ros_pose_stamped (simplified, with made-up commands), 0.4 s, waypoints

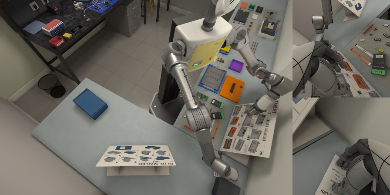R 779 -132 17, -2 3 -100, 69 73 1, 46, tips 13 19 134, 25 81 136, 7 81 135, -11 43 72. L 520 181 203, -2 1 -100, -37 93 1, 38, tips 14 -24 134, 26 -77 136, 7 -77 135, -11 -43 72. Base. Camera 594 -622 1092, -44 20 -87, 41 91 0
right_pose: {position: {x: 0.7792, y: -0.1319, z: 0.0165}, orientation: {x: -0.369, y: -0.929, z: -0.011, w: 0.015}}
right_gripper: {position: 0.0459}
right_thumb: {thumb_x: 0.0134, thumb_y: 0.0192, thumb_z: 0.1342}
right_index: {index_x: 0.0253, index_y: 0.0813, index_z: 0.1357}
right_middle: {middle_x: 0.0066, middle_y: 0.0813, middle_z: 0.1354}
right_ring: {ring_x: -0.0109, ring_y: 0.0434, ring_z: 0.0715}
left_pose: {position: {x: 0.5197, y: 0.1814, z: 0.2031}, orientation: {x: 0.190, y: -0.982, z: -0.005, w: 0.010}}
left_gripper: {position: 0.0376}
left_thumb: {thumb_x: 0.0142, thumb_y: -0.0235, thumb_z: 0.1336}
left_index: {index_x: 0.0255, index_y: -0.0774, index_z: 0.1356}
left_middle: {middle_x: 0.0071, middle_y: -0.0773, middle_z: 0.1352}
left_ring: {ring_x: -0.0106, ring_y: -0.0434, ring_z: 0.0719}
base: {forward: 0.0000, left: 0.0000, turn_left: 0.000}

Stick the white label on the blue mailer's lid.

right_pose: {position: {x: 0.7742, y: -0.1329, z: 0.0123}, orientation: {x: -0.369, y: -0.929, z: -0.010, w: 0.016}}
right_gripper: {position: 0.0436}
right_thumb: {thumb_x: 0.0134, thumb_y: 0.0216, thumb_z: 0.1342}
right_index: {index_x: 0.0256, index_y: 0.0819, index_z: 0.1354}
right_middle: {middle_x: 0.0061, middle_y: 0.0832, middle_z: 0.1363}
right_ring: {ring_x: -0.0109, ring_y: 0.0435, ring_z: 0.0709}
left_pose: {position: {x: 0.5204, y: 0.1813, z: 0.2028}, orientation: {x: 0.190, y: -0.982, z: -0.006, w: 0.010}}
left_gripper: {position: 0.0382}
left_thumb: {thumb_x: 0.0143, thumb_y: -0.0234, thumb_z: 0.1336}
left_index: {index_x: 0.0255, index_y: -0.0775, index_z: 0.1356}
left_middle: {middle_x: 0.0071, middle_y: -0.0774, middle_z: 0.1353}
left_ring: {ring_x: -0.0106, ring_y: -0.0434, ring_z: 0.0722}
base: {forward: -0.0001, left: -0.0001, turn_left: 0.000}
